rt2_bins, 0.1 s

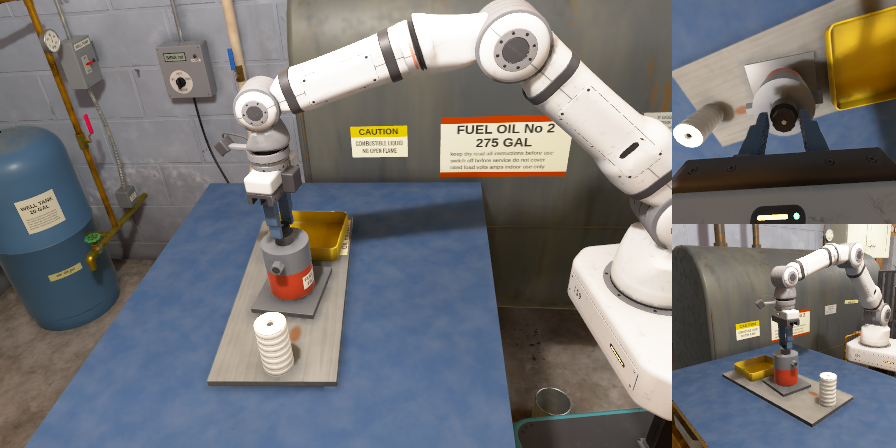R 707 -81 170, 0 0 -100, -37 -93 0, 36. Camera 592 709 679, 2 -84 -55, -99 4 -9

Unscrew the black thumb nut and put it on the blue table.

0 128 128 128 128 128 87 171
